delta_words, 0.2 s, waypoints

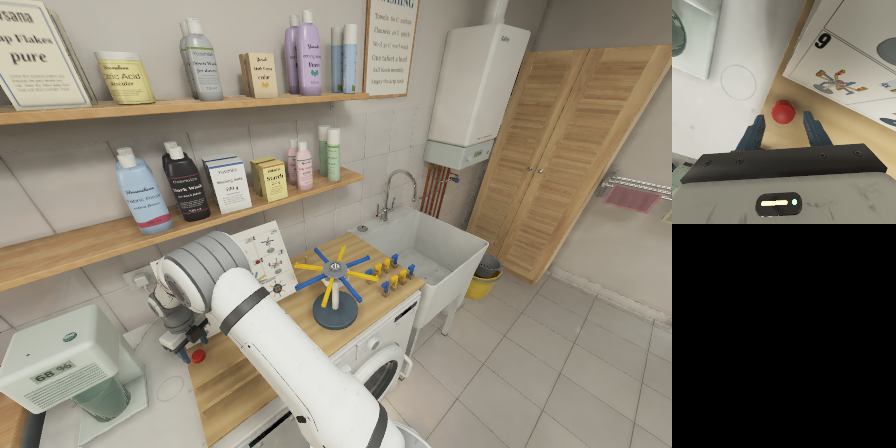R -429 712 427, 0 100 0, 38 0 93, 55. Base. Camera 1658, 0 52 85, 100 0 0

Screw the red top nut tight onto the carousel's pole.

R down 20 B500500500
